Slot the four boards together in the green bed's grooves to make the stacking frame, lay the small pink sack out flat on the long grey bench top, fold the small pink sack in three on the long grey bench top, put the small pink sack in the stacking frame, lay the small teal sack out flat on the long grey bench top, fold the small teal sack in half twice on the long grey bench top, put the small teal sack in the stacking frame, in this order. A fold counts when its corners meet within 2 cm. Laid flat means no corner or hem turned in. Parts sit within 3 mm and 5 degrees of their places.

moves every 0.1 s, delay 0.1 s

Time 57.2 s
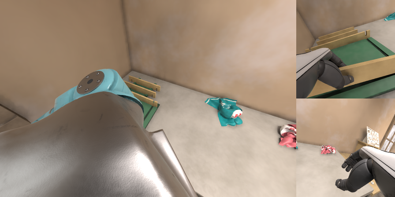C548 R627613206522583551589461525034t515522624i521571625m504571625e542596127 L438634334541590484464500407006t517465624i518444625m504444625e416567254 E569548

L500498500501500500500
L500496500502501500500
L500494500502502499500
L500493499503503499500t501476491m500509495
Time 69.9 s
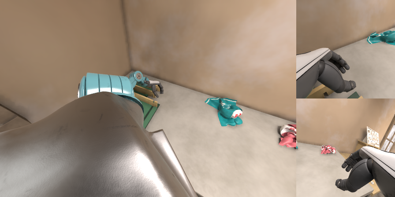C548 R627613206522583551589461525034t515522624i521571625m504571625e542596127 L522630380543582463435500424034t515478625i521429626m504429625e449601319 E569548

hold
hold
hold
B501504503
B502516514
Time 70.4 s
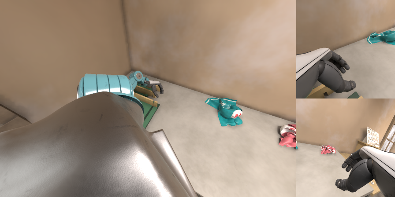C548 R627613206522583551589461525034t515522624i521571625m504571625e542596127 L522630380543582463435500424034t515478625i521429626m504429625e452603317 E569548

B503532527
B503545538
B503551544
B504551545
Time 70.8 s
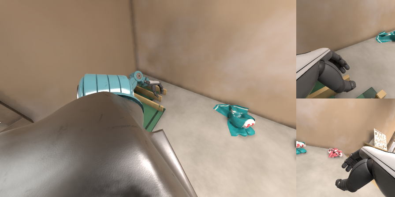C548 R627614206522583552589461525034t515522624i521571625m504571625e542596127 L522630380543583464435500424034t515478625i521429626m504429625e452603318 E569548

B504545540
B503533529
B501517515
hold
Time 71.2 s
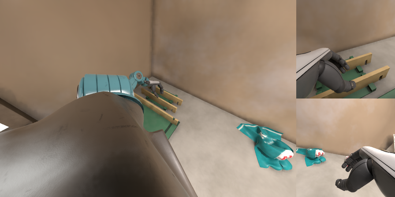C548 R627613206522583551589462525034t515522624i521571625m504571625e542596126 L522631379543582463435500424034t515478625i521429626m504429625e452603316 E569548

hold
hold
hold
hold
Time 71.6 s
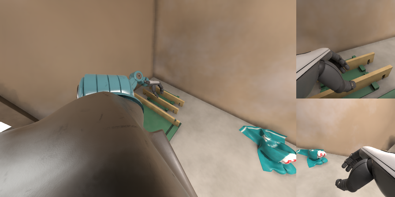C548 R627614206522583551589461524034t515522624i521571625m504571625e542596128 L522630380543582463435500424034t515478625i521429626m504429625e452603318 E569548

hold
hold
hold
L500506500
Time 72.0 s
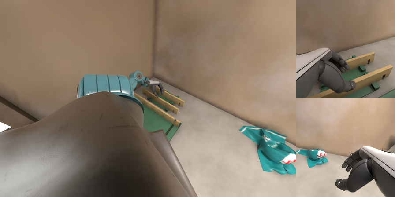C548 R627614206522583551589461525034t515522624i521571625m504571625e542596127 L522630380543582463435500424034t515478625i521429626m504429625e452603318 E569548

L500513500
L501521500
L501527500
L500527500
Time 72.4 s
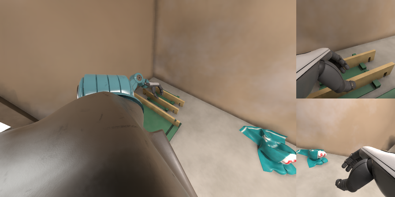C548 R627613206522583551589461525034t515522624i521571625m504571625e542596127 L522635380543582463435500424034t515478625i521429626m504429625e453603317 E569548

L499522499
L500515500
L500509500
L500504500
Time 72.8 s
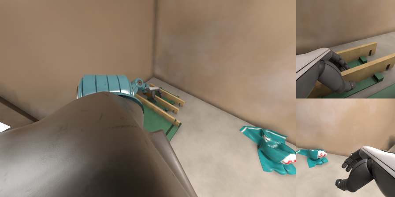C548 R627613206522583551589461525034t515522624i521571625m504571625e542596127 L522645379543582463435500424034t515478625i521429626m504429625e455605315 E569548

hold
hold
Lt500494500i500506500m500505500
hold
Lt500494500i500506500m500505500
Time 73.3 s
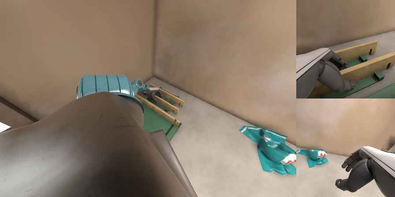C548 R627613206522583551589461525034t515522624i521571625m504571625e542596127 L522646379543582463435500424032t515477625i521430626m504430625e455605315 E569548

Lt500495500i500506500m500505500
Lt500495500i500506500m500505500
Lt500495500i500506500m500505500
Lt500495500i500507500m500505500
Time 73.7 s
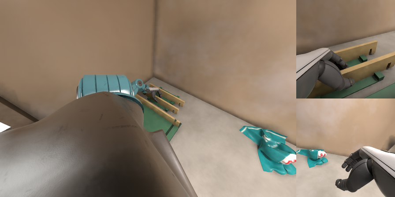C548 R627613206522583551589461525034t515522624i521571625m504571625e542596127 L522646379543582463435500424018t515470625i521438626m504436625e455605315 E569548

Lt500495500i500507500m500505500
Lt500495500i500507500m500505500
Lt500500499i500502499m500505500
Lm500506500
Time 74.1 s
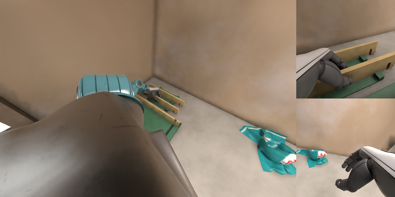C548 R627613206522583551589461525034t515522624i521571625m504571625e542596127 L522646379543582463435500424009t515467625i521443627m504442625e455605315 E569548

L501501500t501490497i500508497m500502499
Lt502478493i499515495m501504497
L500500500t504467487i498521492m501507495
Lt504465485i497523490m501509495
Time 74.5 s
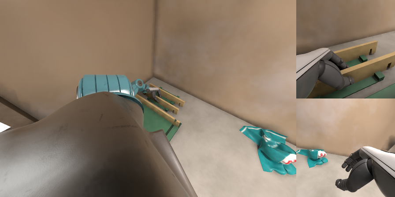C548 R627613206522583551589461525034t515522624i521571625m504571625e542596127 L522646380543582463435500424007t515467625i522445626m504444626e455605315 E569548

Li497524489
hold
hold
Lt504467485e504502499
Le519509493
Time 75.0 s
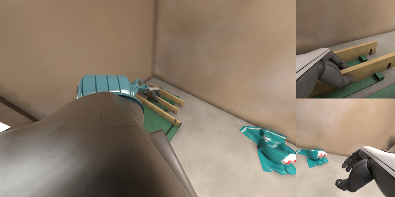C548 R627613206522583551589461525034t515522624i521571625m504571625e542596127 L522646380543582463435500424006t515466625i522446627m504445625e455605315 E569548

Le536514489
Le545514489
Le549511492
Le550506495
